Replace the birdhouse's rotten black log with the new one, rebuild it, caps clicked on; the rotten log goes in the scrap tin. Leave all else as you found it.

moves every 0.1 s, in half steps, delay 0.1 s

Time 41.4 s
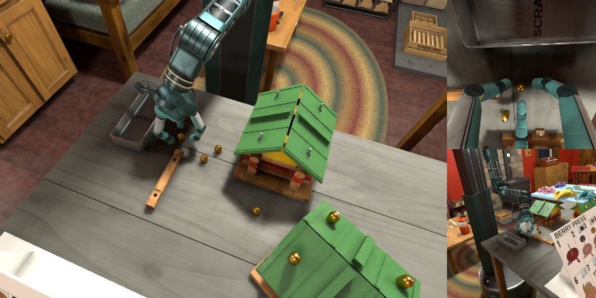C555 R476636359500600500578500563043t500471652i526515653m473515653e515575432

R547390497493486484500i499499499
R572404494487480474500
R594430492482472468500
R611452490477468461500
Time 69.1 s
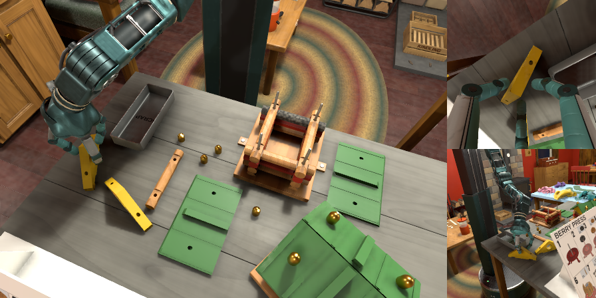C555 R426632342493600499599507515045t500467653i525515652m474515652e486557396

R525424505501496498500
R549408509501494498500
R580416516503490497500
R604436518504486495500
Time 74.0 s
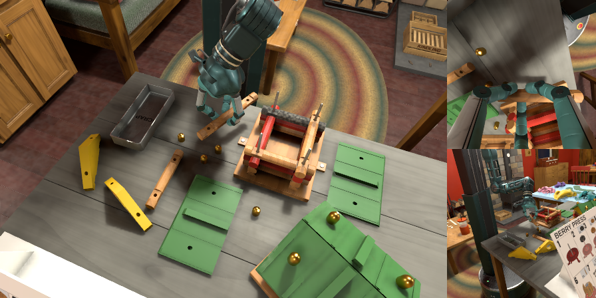C555 R501629365504600497598496520022t500483651i515508650m479512653e518576435

R492570504499508502500
R497546500
R500524500
hold
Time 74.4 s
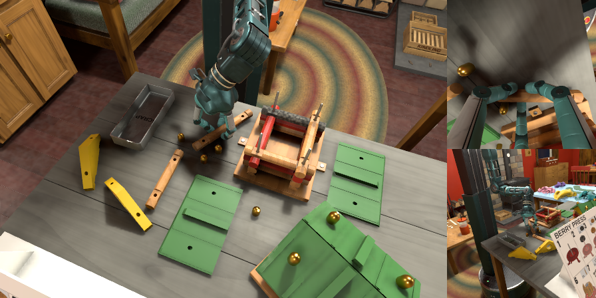C555 R499642366504600496599497515022t500483651i515508650m479512653e518576436

hold
hold
Rt500504498i495497498m513492494
Rt500498499i501500500m507496496
Rt500490501i509505502m498501498
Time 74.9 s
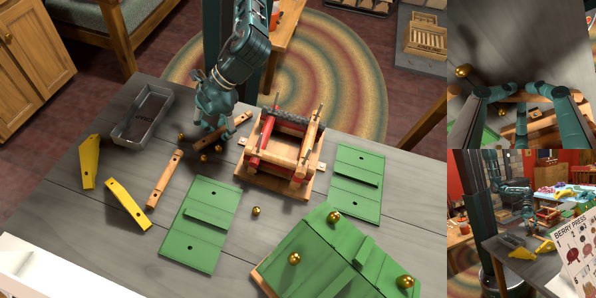C555 R500642366503600496599497515022t500483651i515508650m479512653e518576436

Rt500486502i512507503m494503499
Rt500486502i512507503m494504500
Rt500492501
Rt500497500i503502500m498501500
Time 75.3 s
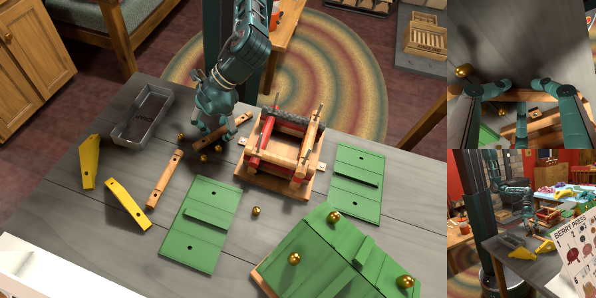C555 R500642366503600496599497515044t500469653i525515653m474515652e518576436

Ri502501500
R501494498t500501500
R501468498
R509438495502498501500
R527410489503492503500i499500500
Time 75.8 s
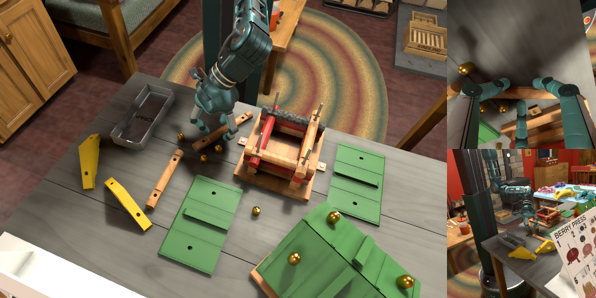C555 R500639365503600496599497515047t500468653i528516653m473516652e518576436

R549400478506486505500
R572410468511478506500
R591426461511472506500
R605446453508468506500
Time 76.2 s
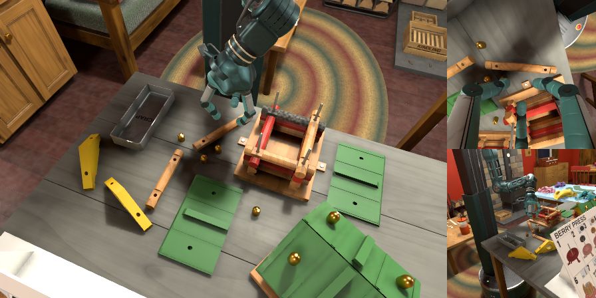C555 R509619361500600500597500525046t500468653i527516653m473516652e519575430

R610464450506468505500
R613480450502466501500
R610498450498466496500
R602522454495468493500
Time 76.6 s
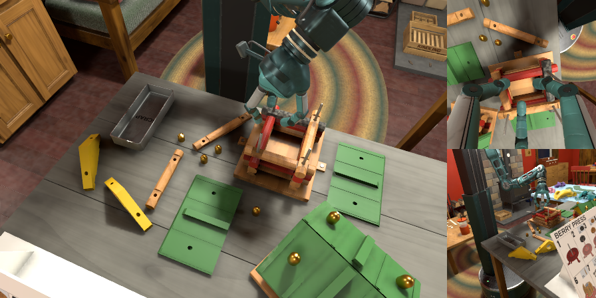C555 R528611352496600504590502544046t500468653i527516653m473516652e526572416

R580542462493474492500
R544558477495484493500
R516560490
R501548498
